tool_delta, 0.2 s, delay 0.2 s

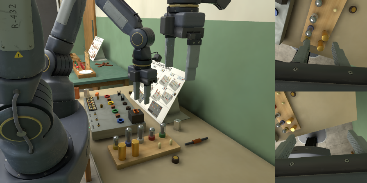R 96 114 462, 0 100 0, 22 0 -97, 110. L 17 295 703, 0 100 0, 65 0 -76, 45. Base. Camera 538, 0 35 94, 100 -1 0

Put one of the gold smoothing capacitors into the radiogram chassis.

R500500500 L460519602500501469500 B500500500
